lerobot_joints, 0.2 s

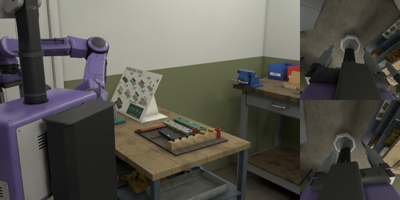R joints 152 53 57 120 -15 -111 93, 378 -192 287, 0 0 -100, 0 -100 0, 94. L joints 151 20 54 86 1 -110 83, 462 88 361, 0 0 -100, 0 -100 0, 94. Torso joints 751. Base. Camera -645 644 621, 45 -86 -26, -89 -46 -1
{"right_j1.pos": 151.7, "right_j2.pos": 52.5, "right_j3.pos": 57.3, "right_j4.pos": 120.0, "right_j5.pos": -15.1, "right_j6.pos": -110.8, "right_j7.pos": 93.0, "right_grip.pos": 100, "left_j1.pos": 150.5, "left_j2.pos": 19.9, "left_j3.pos": 54.2, "left_j4.pos": 85.9, "left_j5.pos": 0.9, "left_j6.pos": -110.4, "left_j7.pos": 83.3, "left_grip.pos": 100, "t1.pos": 750.7, "forward.pos": 0.0, "left.pos": 0.0, "turn_left.pos": 0.0}

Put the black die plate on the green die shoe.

{"right_j1.pos": 151.8, "right_j2.pos": 53.0, "right_j3.pos": 57.2, "right_j4.pos": 120.3, "right_j5.pos": -15.1, "right_j6.pos": -111.0, "right_j7.pos": 93.0, "right_grip.pos": 100, "left_j1.pos": 150.6, "left_j2.pos": 19.6, "left_j3.pos": 54.3, "left_j4.pos": 85.9, "left_j5.pos": 1.0, "left_j6.pos": -110.4, "left_j7.pos": 83.4, "left_grip.pos": 100, "t1.pos": 750.7, "forward.pos": 60.4, "left.pos": -3.7, "turn_left.pos": -7.5}
